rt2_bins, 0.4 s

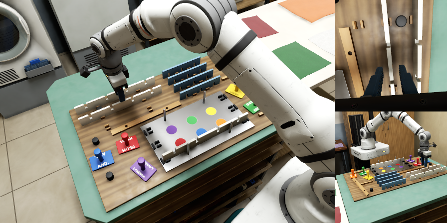R 721 125 80, 1 0 -100, 98 -21 1, 28. Base. Camera 119 373 719, 51 -39 -77, -65 -76 -5

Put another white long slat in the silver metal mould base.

0 127 129 119 128 128 128 189 128 128 128
